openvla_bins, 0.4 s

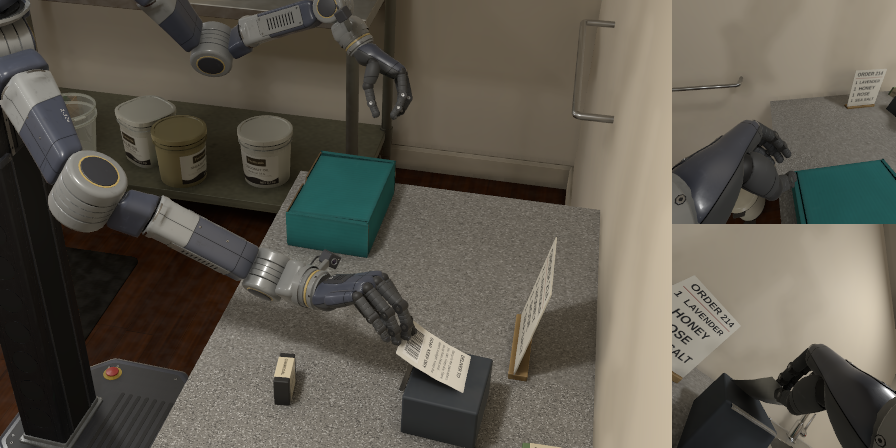R 100 155 1353, 67 72 -16, 50 -60 -62, 0, tips 15 40 124, 21 51 126, 5 52 125, -13 47 121, -28 49 110. L 97 -221 1831, -5 100 -1, -100 -5 8, 20, tips 15 -29 124, 21 -64 125, 4 -64 125, -13 -65 122, -28 -67 109. Base. Camera 1031, 0 -82 -57

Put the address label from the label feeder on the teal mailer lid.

100 92 156 126 131 122 0 128 129 128 128 128 128 128 128 128 128 128 128 128 128 128 128 128 128 128 128 128 52 128 128 128 128 128 128 128 128 128 128 128 128 128 128 128 128 128 128
